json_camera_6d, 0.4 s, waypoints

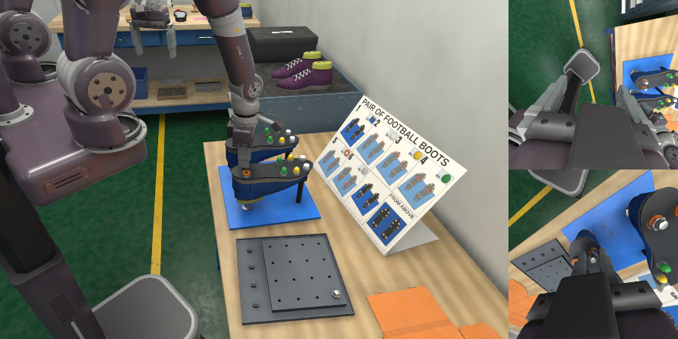R -27 -26 911, -3 78 62, 15 -61 78, 24. L -294 -352 974, -3 79 62, 99 12 -11, 94. Base. Camera 724, 3 -79 -62
{"right": {"position": [-0.027, -0.026, 0.911], "rotation": [-0.988, -0.119, 0.103, 0.154, -0.608, 0.779], "gripper": 0.024}, "left": {"position": [-0.294, -0.352, 0.974], "rotation": [0.158, -0.606, 0.780, 0.987, 0.120, -0.106], "gripper": 0.094}, "base": [0.000, 0.000, 0.000]}

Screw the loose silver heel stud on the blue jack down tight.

{"right": {"position": [-0.028, -0.026, 0.910], "rotation": [-0.987, -0.120, 0.103, 0.155, -0.608, 0.779], "gripper": 0.000}, "left": {"position": [-0.294, -0.352, 0.974], "rotation": [0.158, -0.606, 0.780, 0.987, 0.119, -0.107], "gripper": 0.094}, "base": [0.000, 0.000, 0.000]}
